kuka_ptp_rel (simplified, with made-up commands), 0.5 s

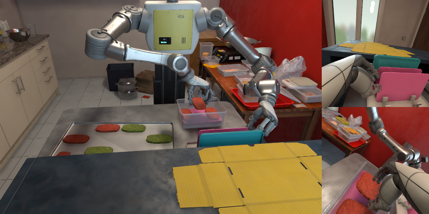R joints 77 36 -90 120 65 -39 13, 465 98 109, 0 2 -100, -5 100 2, 56, tips 12 13 134, 26 85 135, 7 85 135, -11 46 62. L joints 25 47 -33 99 36 -31 70, 731 242 105, 27 -68 -68, -96 -21 -17, 14, tips 16 -35 134, 25 -66 135, 7 -66 135, -11 -43 71. Torso joints 841. Base. Camera 1420 -133 614, -87 4 -48, 5 100 -1

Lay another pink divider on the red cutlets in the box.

R: PTP_REL {A1 -4.14, A2 -2.82, A3 -1.59, A4 -3.68, A5 -4.39, A6 1.24, A7 -0.65}
R: GRIP(41.0)
R: SET_thumb({thumb_x 0.0, thumb_y -0.9, thumb_z -0.2})
L: PTP_REL {A1 -0.16, A2 -3.60, A3 -0.52, A4 -1.67, A5 -3.03, A6 -0.78, A7 0.23}
L: GRIP(14.3)
